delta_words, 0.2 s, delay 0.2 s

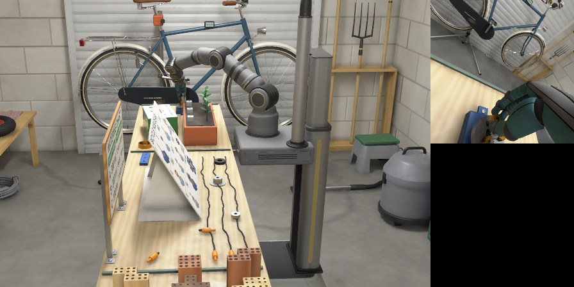R -173 693 2570, -1 100 2, 39 -1 92, 7, tips 13 28 104, 21 47 105, 5 49 105. Base. Camera 766, 0 34 94, 100 0 0

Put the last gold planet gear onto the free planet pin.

R down 5 cw 1 close 7t502507499i498496499m501498500 B500500500
